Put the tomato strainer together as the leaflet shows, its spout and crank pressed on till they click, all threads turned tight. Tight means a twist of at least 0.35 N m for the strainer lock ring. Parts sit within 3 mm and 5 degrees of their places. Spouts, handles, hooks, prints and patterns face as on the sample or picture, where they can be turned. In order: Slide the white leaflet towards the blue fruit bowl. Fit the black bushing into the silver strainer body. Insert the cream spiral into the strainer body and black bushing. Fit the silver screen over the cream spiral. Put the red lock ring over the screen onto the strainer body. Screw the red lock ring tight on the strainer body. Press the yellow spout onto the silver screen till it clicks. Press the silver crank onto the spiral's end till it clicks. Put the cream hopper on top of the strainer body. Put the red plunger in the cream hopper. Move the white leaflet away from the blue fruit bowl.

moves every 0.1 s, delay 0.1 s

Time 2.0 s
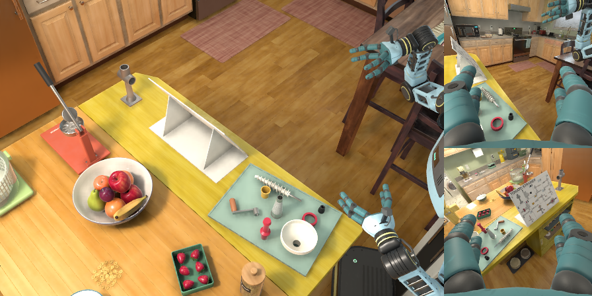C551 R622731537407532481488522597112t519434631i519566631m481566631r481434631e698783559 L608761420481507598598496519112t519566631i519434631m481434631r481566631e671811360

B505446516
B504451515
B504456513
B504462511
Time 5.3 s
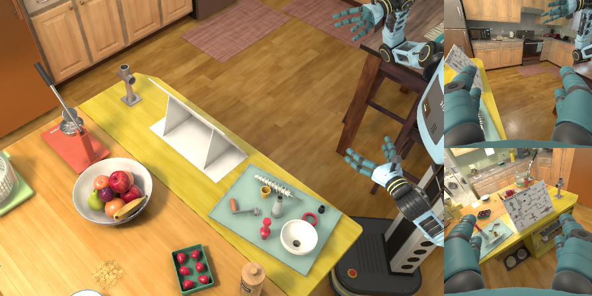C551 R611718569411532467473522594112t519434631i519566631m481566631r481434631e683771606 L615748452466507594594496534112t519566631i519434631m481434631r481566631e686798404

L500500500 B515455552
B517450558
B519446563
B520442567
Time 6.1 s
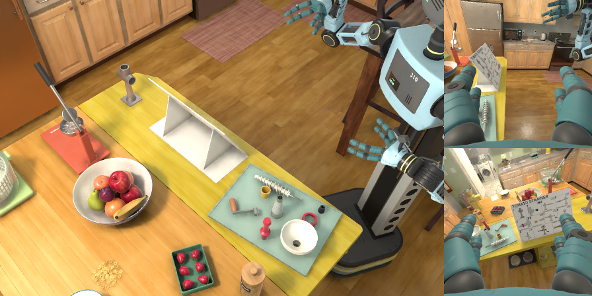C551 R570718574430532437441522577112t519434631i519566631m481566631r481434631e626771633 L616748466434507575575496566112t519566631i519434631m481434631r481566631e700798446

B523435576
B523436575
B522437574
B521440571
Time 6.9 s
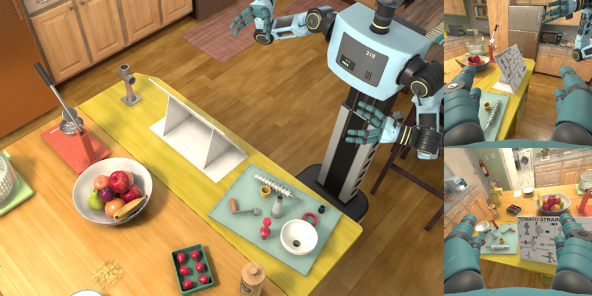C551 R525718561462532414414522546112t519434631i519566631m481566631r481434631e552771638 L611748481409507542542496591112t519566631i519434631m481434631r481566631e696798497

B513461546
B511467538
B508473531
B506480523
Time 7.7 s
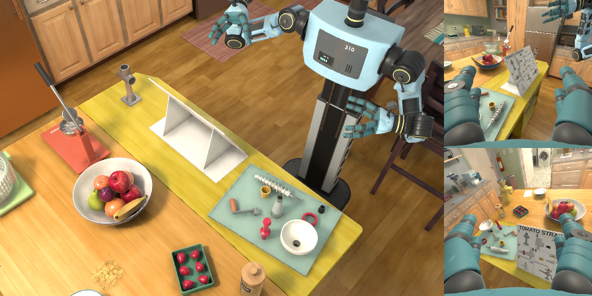C551 R509718551477532408408522531112t519434631i519566631m481566631r481434631e519771629 L607748486404507526526496596112t519566631i519434631m481434631r481566631e687798519

hold
hold
hold
R496495500501501499500 L500503497500499499500t500490500i500510500m500510500r500490500
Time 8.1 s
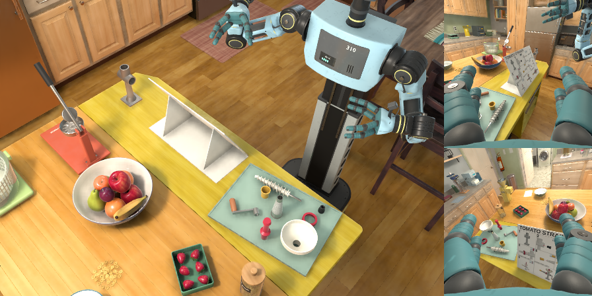C551 R510718550476532408408522532112t519434631i519566631m481566631r481434631e519771629 L608748486404507526526496596112t519566631i519434631m481434631r481566631e687798519

R492490498503503498500 L501507491500499498500t500488500i500512500m500512500r500488500
R482484495506506495500 L501515481500497496500t500489500i500511500m500511500r500489500
R473484492510510493500 L500523471500496493500t500489500i500511500m500511500r500489500
R464493491513513492500 L499532461500494490500t500489500i500511500m500511500r500489500
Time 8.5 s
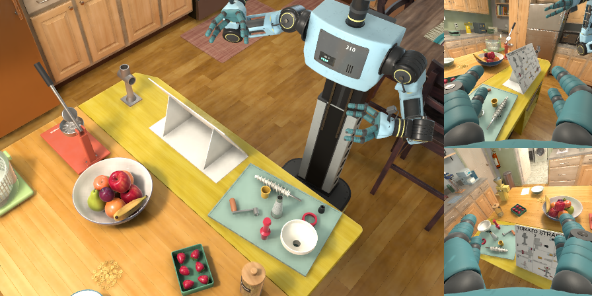C551 R507715549475536410409524535112t519434631i519566631m481566631r481434631e516764631 L608750483404509525525495597094t519555631i519444631m481444631r481556631e688797518

R460508491515515492500 L498539455500492488500t500489500i500511500m500511500r500489500
R460529493516514493500 L498546456500491487500t500489500i500511500m500511500r500489500
R464547494516513494500 L498551461499489485500t500489500i500511500m500511500r500489500
R471560496515510496500 L498556470499487483500t500489500i500511500m500511500r500489500
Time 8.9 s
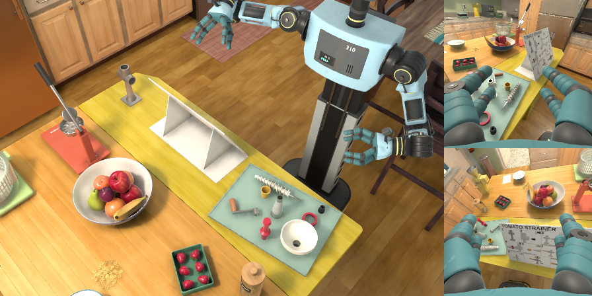C551 R493718546466554423419525553112t519434631i519566631m481566631r481434631e513745639 L606764468404522517516492598068t519541631i519457631m481457631r481543631e689796513

R477566498513508498500 L498560478499486481500t500490500i500511500m500511500r500489500e508499508
R483570501511505499500 L498564485499485480500t500495500i500506500m500506500r500494500e507500513
R487572502510504499500 L499566489499484479500t500496500i500505500m500505500r500495500e506501515
R491572503509503499500 L499566493499482478500t500496499i500505499m500505499r500495499e505502516
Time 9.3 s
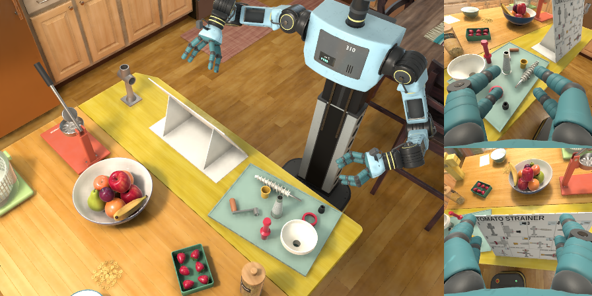C551 R482743545461568438426517565112t519434631i519566631m481566631r481434631e515751639 L605788457410544501497492600044t519529631i519469632m481469632r481531632e692795515

R495572504509503500500 L500565495499482478500t500487496i500518495m500518495r500482495e502503516
R501571507508502500500 L498560497499483481500t500496499i500507499m500507499r500493499e497504513
R508569510508502500500 L495554497499486484500t500503501i500498501m500498501r500502501e492506510
R517567514508501500500 L492543497499490488500t500507502i500493502m500493502r500507502e488506506
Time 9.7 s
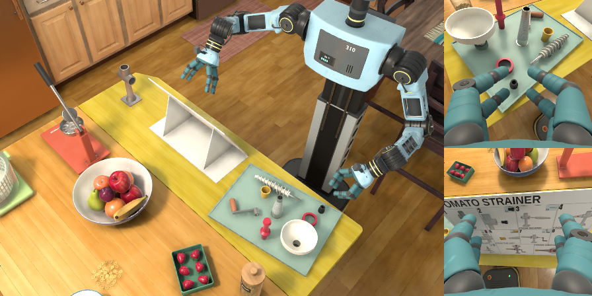C551 R480769547460574446428511569112t519434631i519566631m481566631r481434631e521764640 L604811455426565483475496597026t519521630i519479629m481479629r481521629e693796520

R523566516507501500500 L490532497499493492500e487506503
R528565518507500500500 L491520497
R529564519506500500500 L494512498
R528562518506500500500 L497505500
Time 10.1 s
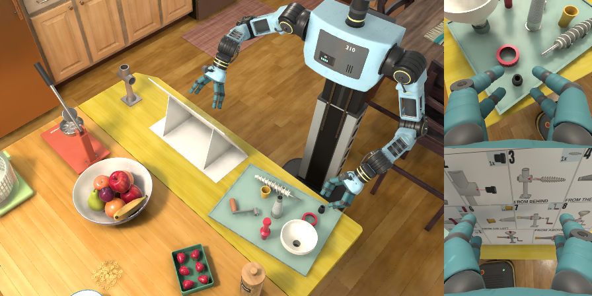C551 R488793553460578453429505570112t519434631i519566631m481566631r481434631e533773646 L601822453433571477467500594038t519527631i519473631m481473631r481527631e689798521

R525560517506500500500
R519556512505500500500
R512552507504500500500
R504544500
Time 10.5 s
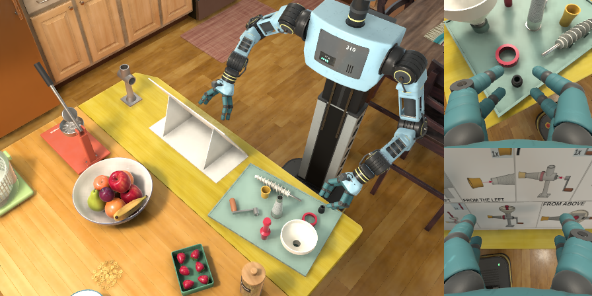C551 R496814558459581458429501570112t519434631i519566631m481566631r481434631e544777652 L600823453434571477467500594038t519527631i519473631m481473631r481527631e688798521

R498536496
R495526493
R494517492 L501500500
R493509492
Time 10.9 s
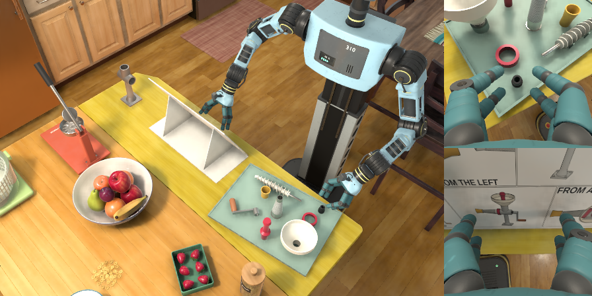C551 R495826557459582459429500570112t519434631i519566631m481566631r481434631e546780650 L600823453434571477467500594038t519527631i519473631m481473631r481527631e688798521

R493504493
R493501493
R494501494
R495501495
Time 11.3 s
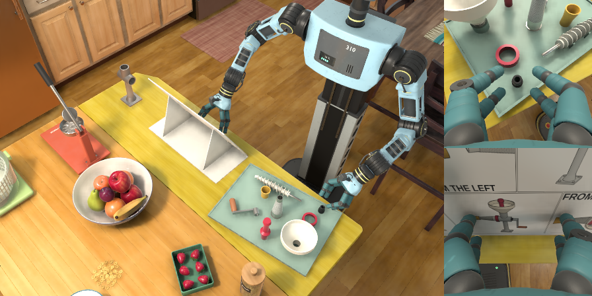C551 R492829554460582459429500570112t518434631i519566631m481566631r481434631e544781647 L600823453433571477467500594038t519527631i519473631m481473631r481527631e688798521

hold
R498501498
R499500499
hold
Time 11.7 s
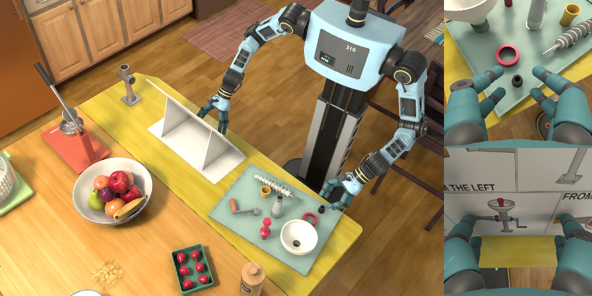C551 R491829553459582459429500570112t518434631i519566631m481566631r481434631e543782646 L600823453433571477467500594038t519527631i519473631m481473631r481527631e688798521

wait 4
Rt500501500 L501499501
R502499501
L502499501
hold
hold
Rt500499500
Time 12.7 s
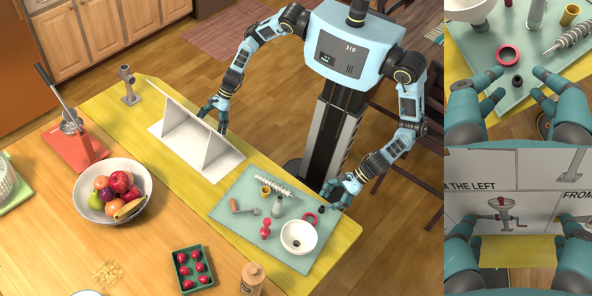C551 R491829552460582459429500570112t518435631i519566631m481566631r481434631e543782645 L600823453434571477467500594038t519527631i519473631m481473631r481527631e688798521

R500500500
R498500498 L500501500
R495500495 L498502500
R490499490 L496504499
R485499484 L493506498
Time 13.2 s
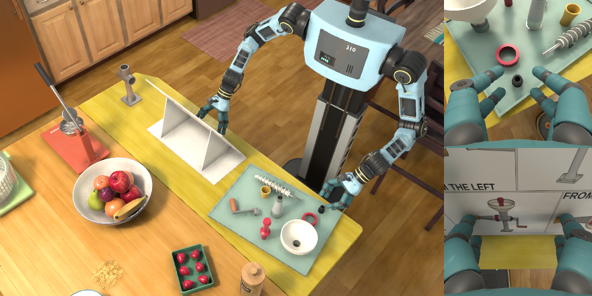C551 R491829552460582459429500570112t518433631i519566631m481566631r481434631e542782645 L600824453434571477467500594038t519527631i519473631m481473631r481527631e688798521

R479500478t500501500e487509475 L490509496
R476499474 L489511495
R474500472 L490511496
R474499472t501501501 L491509497
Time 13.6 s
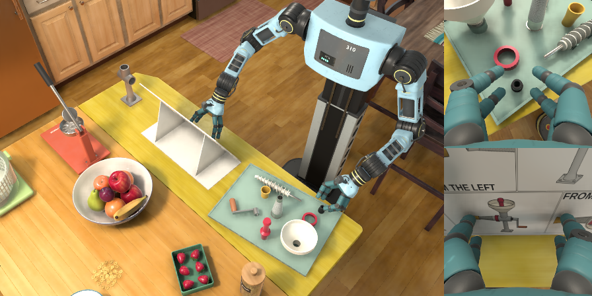C551 R485829546460582459429500570112t518433631i519567631m481566631r481434631e538784637 L598826452434571477467500594038t519527631i519473631m481473631r481527631e686799520

R474500472 L493507498
R474499473i500498501 L496504498499500501500
R476499475
R479499478 L500500501
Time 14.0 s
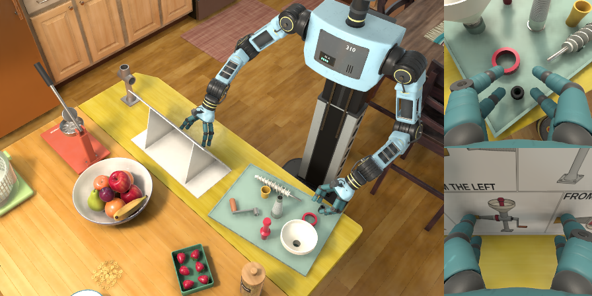C551 R474829535460582459429500570112t519434631i519567631m481566631r481434631e532786625 L594829451433571477467500594038t519527631i519473631m481473631r481527631e683799519

R485499484
R490500490
R496500495
Rt500501500
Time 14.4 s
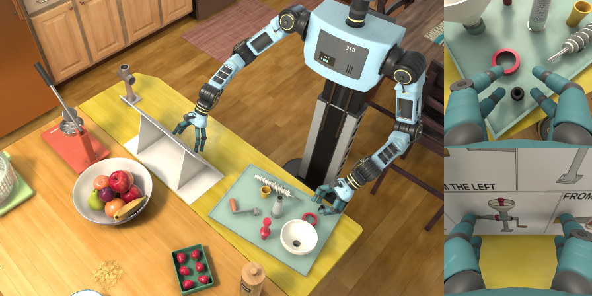C551 R468829529460582459429500570112t519434631i519566631m481566631r481434631e528786617 L594830451433570476467501594038t519527631i519473631m481473631r481527631e683799519

hold
hold
hold
Rt500499500
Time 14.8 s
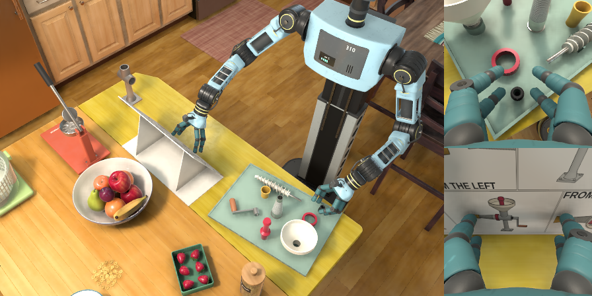C551 R467829528460582459429500570112t519435631i519566631m481566631r481434631e528786617 L594830451433570476467500594038t519527631i519473631m481473631r481527631e683799519

hold
R502498501t500509500i500491500m500491500r500509500 Lt500490500i500510500m500510500r500490500
R503497503t500512500i500489500m500488500r500512500e503502500 Lt500488500i500512500m500512500r500488500
R505495505t500511500i500490500m500489500r500511500 Lt500488500i500512500m500512500r500488500
R508493508t500510499i500490499m500490499r500510499 Lt500497499i500505499m500505499r500495499
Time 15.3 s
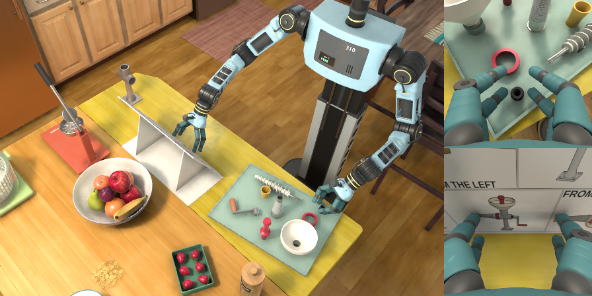C551 R467829528460582459429500570106t519439632i519561632m481562632r481438632e529786617 L594830451433570476467501594029t519522631i519477631m481477631r481523631e683799519

R511489512t500510499i500490499m500489499r500511499 Lt500487495i500519492m500519492r500481492
R515486516t500511500i500490500m500489500r500511500 Lt500477488i500533480m500534480r500466480
R518484518t500512500i500489500m500488500r500512500 Lt500470481i500541467m500544465r500456465
R519483519t500512500i500489500m500488500r500512500 Lt500479486i500531475m500542467r500458467
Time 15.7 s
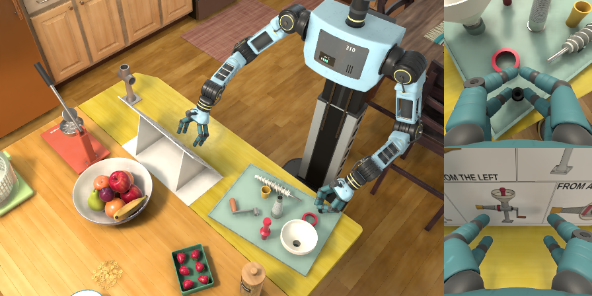C551 R471825532459582459429500570076t519455631i519547631m481546631r481454631e530785622 L594830451433570476467500594000t519507627i519496626m481486630r481514630e683799519

R518484518t500512500i500489500m500488500r500512500 Lt500485491i500523483m500536476r500464476
R516486516t500505500i500489500m500489500r500511500 Lt500491494i500515489m500529483r500471483
R513488513t500505500i500495500m500495500r500505500 Lt500497498i500507495m500521490r500479490
R510492509i500495500m500496500r500504500 Lt500503501i500497500m500512495r500488495
